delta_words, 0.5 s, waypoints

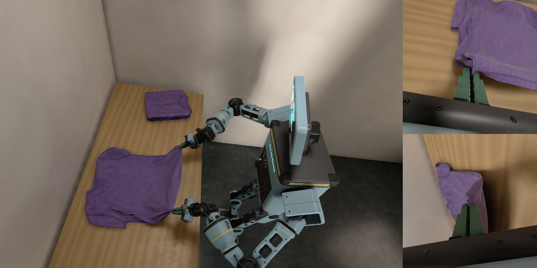R 65 1250 812, -74 67 -9, 67 74 7, 3. L 55 1255 403, -72 68 12, 17 0 99, 4. Base. Camera 1436, 13 80 59, 99 -16 0

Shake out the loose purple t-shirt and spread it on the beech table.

R right 60 down 60 near 10 tipleft 2 close 3 L right 60 down 60 near 10 tipaway 1 tipleft 2 close 4 B500500500
